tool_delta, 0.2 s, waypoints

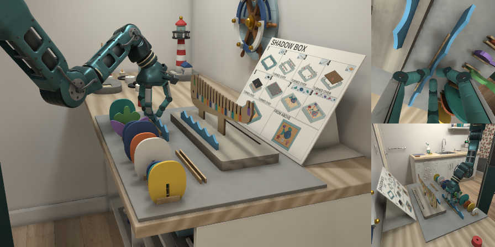R -101 353 1155, -1 100 0, -95 -1 -32, 16, tips 0 -17 152, 14 8 152, -14 8 152. Base. Camera 406, 0 32 95, 100 0 0

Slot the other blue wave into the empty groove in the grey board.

R499499513502500500502t500500500i501501501m500500501 B500500501
